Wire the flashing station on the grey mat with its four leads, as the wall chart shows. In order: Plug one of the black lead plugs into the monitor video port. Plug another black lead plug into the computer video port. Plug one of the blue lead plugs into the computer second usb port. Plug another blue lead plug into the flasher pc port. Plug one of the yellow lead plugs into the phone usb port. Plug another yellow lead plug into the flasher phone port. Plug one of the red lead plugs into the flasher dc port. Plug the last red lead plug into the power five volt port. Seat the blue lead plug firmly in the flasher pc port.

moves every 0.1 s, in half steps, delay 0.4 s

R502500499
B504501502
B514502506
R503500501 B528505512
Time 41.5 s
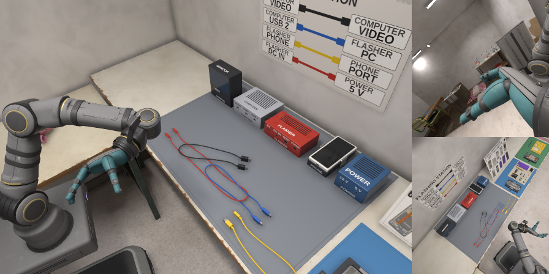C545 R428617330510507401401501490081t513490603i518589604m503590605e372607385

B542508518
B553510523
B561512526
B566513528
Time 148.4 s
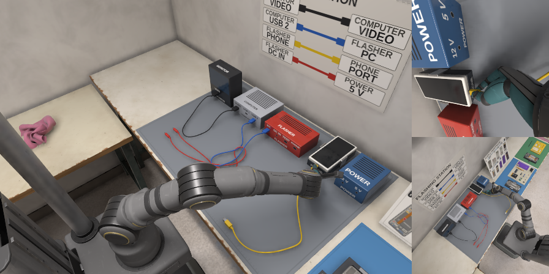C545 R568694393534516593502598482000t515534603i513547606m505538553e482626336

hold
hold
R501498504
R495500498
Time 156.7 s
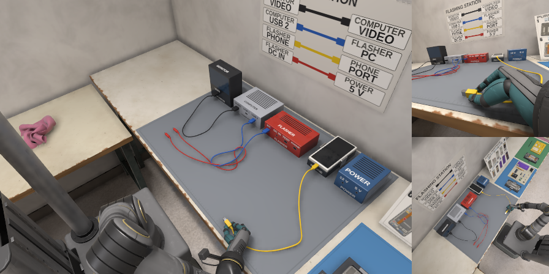C545 R496700350471553580585477547003t517525605i513546606m506536562e449616299

Rm500500497
hold
hold
R507472508495506504500t497516494i502485493m500500498
R512444517490514512500t498518493i503483492
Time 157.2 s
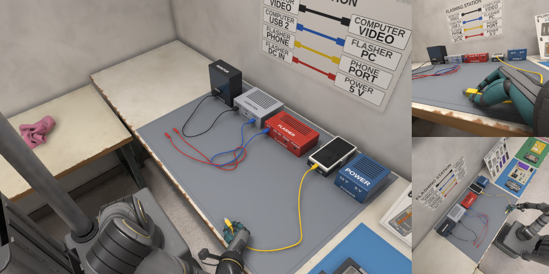C545 R496700350471553580585477547003t517527605i514547605m506537557e449616299

R520424531482532528500t499516495i503485494m500501498
R526424542474548541500t500513496i503487495
R535438557471560555500t500515495i503485494
R543450567474566563500t501517494i502483492
R554462579479570567500t501518493i500482491m500500499
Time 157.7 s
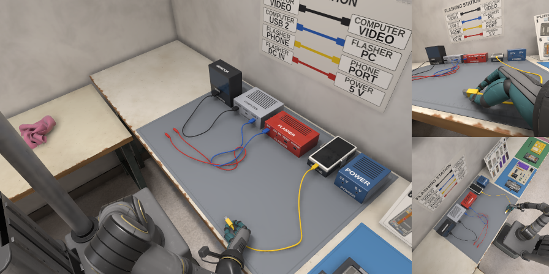C545 R496697351471554579586479546002t515527604i513547605m506537554e448613302

R561470587486572569500t503518493
R567480593493572570500i503483492
R571488598502572571500
R574496601510572571500
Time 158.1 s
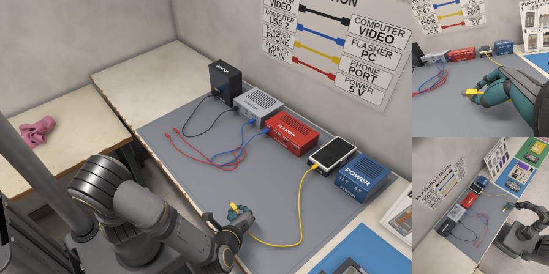C545 R501687358478558578597507523002t514527604i516547606m506538553e439599326

R579500601518572568500i500481491
R581506603525572565500
R581512601533572563500t504518494
R577522598539572561500t503518493i503483493
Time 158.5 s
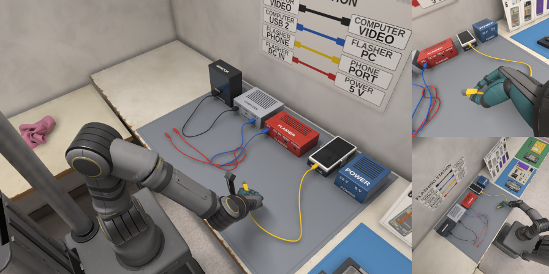C545 R511683370484556581589543487002t515528604i517547605m506538552e434596341

R573532591544572559500
R566538583551570554500
R560542572555568548500
R553542560550558538500t499516494i502481492
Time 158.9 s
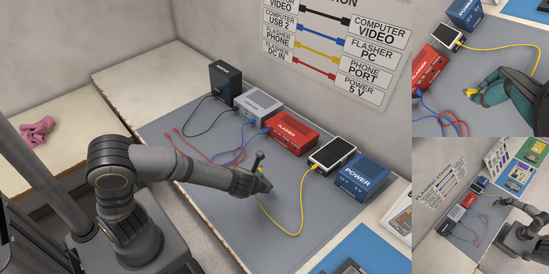C545 R523684386498544590560573466002t516528604i513547605m506538552e445599333

R546540545537544527500
R531530527522528515500
hold
Rt499514495i502484493
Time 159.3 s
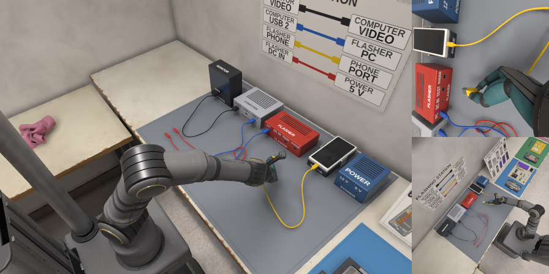C545 R534688399521524595525593471001t518529604i515548606m506538552e460606332

R503502501t499508498i501490496
Rt499506498i500491496
hold
Ri500492497
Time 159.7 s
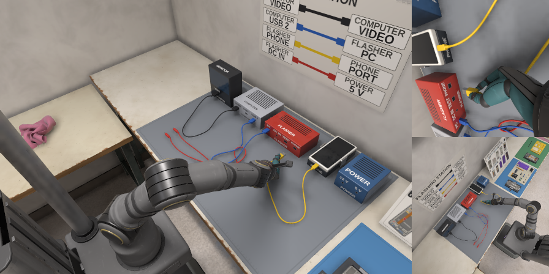C545 R540692405537512592510598484002t518528604i515548606m506538552e469613329

Rt499508498
hold
hold
R517504511505498502500
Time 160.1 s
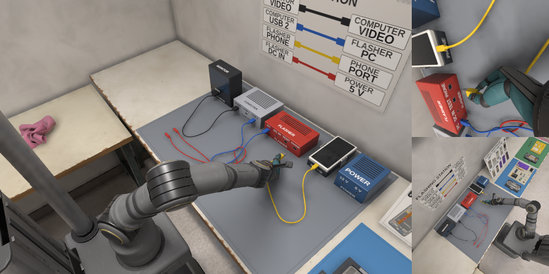C545 R540693405538511592509598484003t518527604i514547605m506538552e469613329

R531510523508496504500
R543514531510496505500
R546514533510496505500
R540510528t500510497i501491497
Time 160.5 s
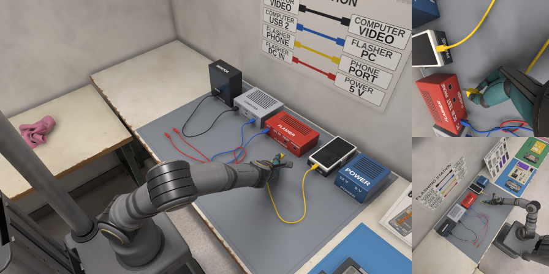C545 R540693405538511592509598484003t517527604i514548605m506538552e469613329

R531506523504498501500t500509497i501492497
R521502516t500508498
R512502509502500499500
R505500502
